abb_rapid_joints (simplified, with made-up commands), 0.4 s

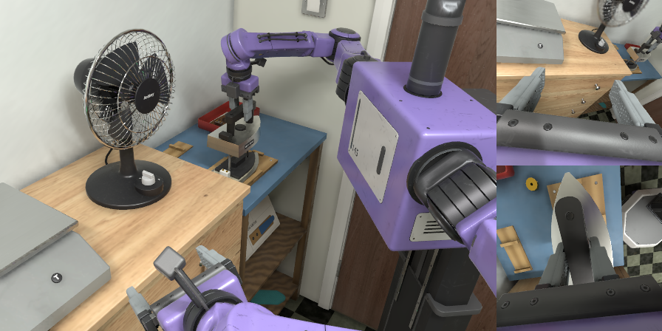R joints 96 105 89 128 -47 -130 18, 319 -459 198, -11 -14 -99, -78 63 0, 32. L joints 136 88 46 103 -6 -67 138, 511 300 321, 35 -87 -36, -87 -44 22, 94. Torso joints 816. Base. Camera 495 757 775, -14 -84 -52, -99 13 5
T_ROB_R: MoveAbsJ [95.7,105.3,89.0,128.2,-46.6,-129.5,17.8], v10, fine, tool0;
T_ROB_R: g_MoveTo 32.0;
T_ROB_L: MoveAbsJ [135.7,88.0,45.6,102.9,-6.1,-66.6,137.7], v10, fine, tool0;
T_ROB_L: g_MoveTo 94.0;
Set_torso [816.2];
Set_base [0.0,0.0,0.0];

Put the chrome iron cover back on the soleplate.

T_ROB_R: MoveAbsJ [95.9,105.5,87.5,128.4,-48.8,-127.5,16.5], v20, fine, tool0;
T_ROB_R: g_MoveTo 22.0;
